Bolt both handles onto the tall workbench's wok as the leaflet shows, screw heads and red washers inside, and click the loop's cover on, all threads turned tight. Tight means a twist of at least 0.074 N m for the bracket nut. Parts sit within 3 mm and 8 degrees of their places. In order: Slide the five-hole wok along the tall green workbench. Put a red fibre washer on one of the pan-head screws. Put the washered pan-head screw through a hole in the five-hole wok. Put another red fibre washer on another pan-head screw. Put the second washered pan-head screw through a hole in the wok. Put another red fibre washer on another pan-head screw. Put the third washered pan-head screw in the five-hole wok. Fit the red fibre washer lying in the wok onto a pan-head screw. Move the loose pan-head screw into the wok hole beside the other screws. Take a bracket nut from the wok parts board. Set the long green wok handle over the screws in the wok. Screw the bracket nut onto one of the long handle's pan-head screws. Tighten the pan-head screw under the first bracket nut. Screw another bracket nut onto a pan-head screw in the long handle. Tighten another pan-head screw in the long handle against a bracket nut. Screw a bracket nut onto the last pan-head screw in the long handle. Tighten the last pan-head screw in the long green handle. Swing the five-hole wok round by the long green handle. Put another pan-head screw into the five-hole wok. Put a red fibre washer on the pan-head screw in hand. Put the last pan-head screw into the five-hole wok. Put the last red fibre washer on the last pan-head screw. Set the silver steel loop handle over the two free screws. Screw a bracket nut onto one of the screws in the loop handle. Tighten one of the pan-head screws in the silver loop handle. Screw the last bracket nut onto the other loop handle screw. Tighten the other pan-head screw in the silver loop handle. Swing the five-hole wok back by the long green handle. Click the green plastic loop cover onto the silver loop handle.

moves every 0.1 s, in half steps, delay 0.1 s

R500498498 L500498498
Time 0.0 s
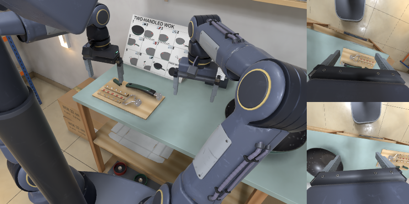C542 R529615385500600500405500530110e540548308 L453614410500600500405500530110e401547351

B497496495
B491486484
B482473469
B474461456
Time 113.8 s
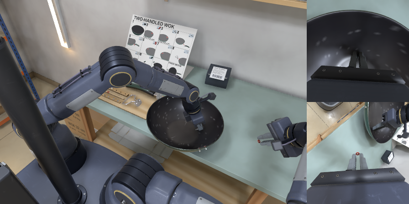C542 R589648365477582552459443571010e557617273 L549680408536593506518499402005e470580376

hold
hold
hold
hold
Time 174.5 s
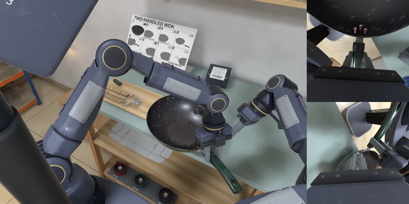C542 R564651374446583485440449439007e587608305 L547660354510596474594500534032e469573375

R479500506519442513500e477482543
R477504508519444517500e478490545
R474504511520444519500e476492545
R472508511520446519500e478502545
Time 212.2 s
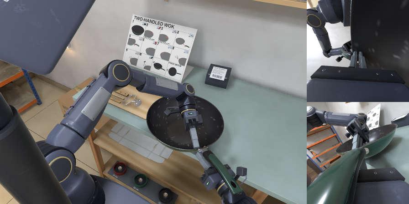C542 R538667366455501589585531542007e592620256 L537665369514538408511591539012e463605401

L496498499499498504500
L496496499488484537500
L498494498477470577500
L500492498469460601500
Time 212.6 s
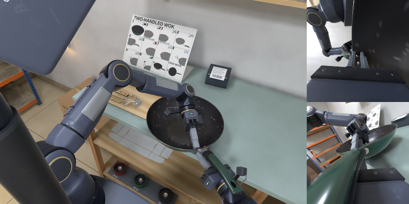C542 R538667366455501589585531542007e592620256 L537664369514536408501593537014e463605401

L500492498468458607500
L500492500468458605500
L502494500468460603500e512490488
L504494499468460605500
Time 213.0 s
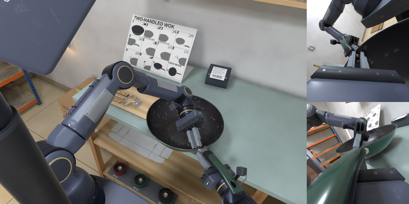C542 R538667366455501589585531542007e592620256 L537663369518527405431572507014e466604399

L504496499468460607496
L504496501468460605500
L504498501470460603500
L500500500480472569500
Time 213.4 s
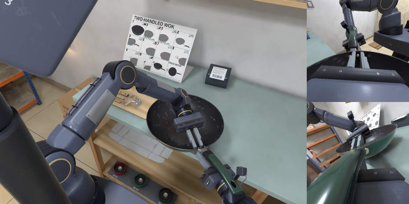C542 R538667366455502589585531542007e592620256 L538663369527521406404504473014e468600396

L498500500493488528500
hold
hold
hold
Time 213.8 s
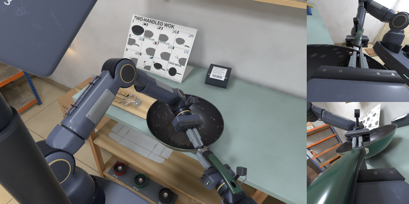C542 R538667366455501589585531542007e592620256 L539663369533522408412473462009e468598395

L498498498
hold
hold
L497498496
hold
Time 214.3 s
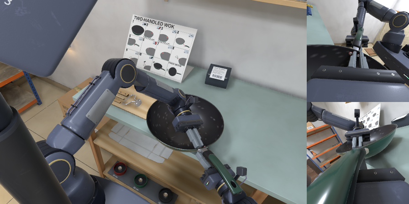C542 R538667366455501589585531542007e592620256 L539663369532522408411473462009e468598395

L497500496
hold
hold
L498498498500500500497
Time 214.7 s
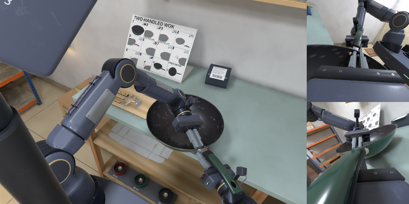C542 R538667366455501589585532542007e592620256 L539663368532522408411473462010e468598395

hold
hold
hold
L498498498500500500497
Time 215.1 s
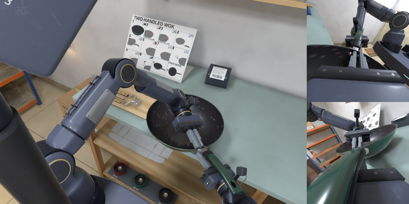C542 R538667366455502589585532542007e592620256 L539663368532522408411473462008e468598395

hold
L496498499503502493500
L493498497513516457500
L491500497524532418500
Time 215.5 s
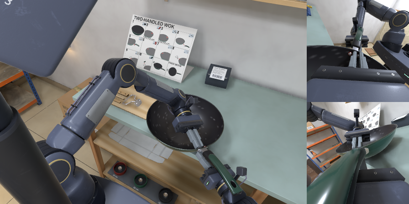C542 R538667366455501589585531542007e592620256 L539663368532522408410477463008e468598395

L491500497529540399500
L491500497532542393500
L491502497532540393500
L492502499532542393500
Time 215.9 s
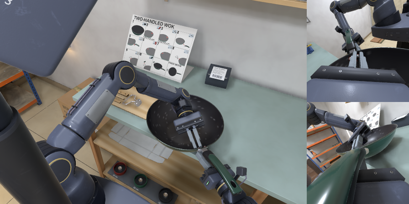C542 R538667366455502589585531542007e592620256 L538663368522524405412547492008e467602398

L492504499532542393500
L494504499530540395500
L494506501530540395500
L496504501529538401500
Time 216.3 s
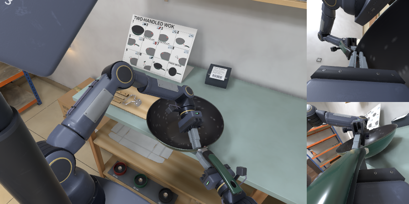C542 R538667366455502589585531542007e592620256 L537664368515532406472592527008e465605399

L496502501519526436500
hold
L498500498501502496500
hold
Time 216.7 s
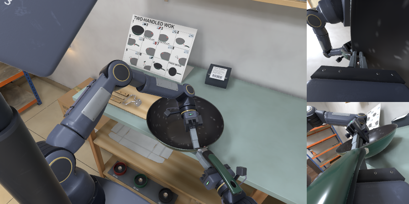C542 R538667366455502589585531542007e592620256 L537665368514537408512591539008e463605401

hold
L496500499500500500505
hold
hold
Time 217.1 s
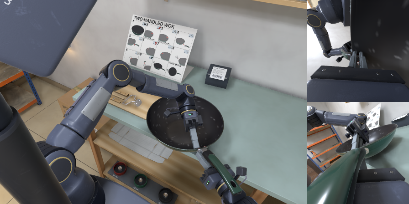C542 R538667366455502589585531542007e592620256 L537665368514537408512591539008e463605401

hold
L498496500499498506500
L498494500487484541500
L498492500476468580500
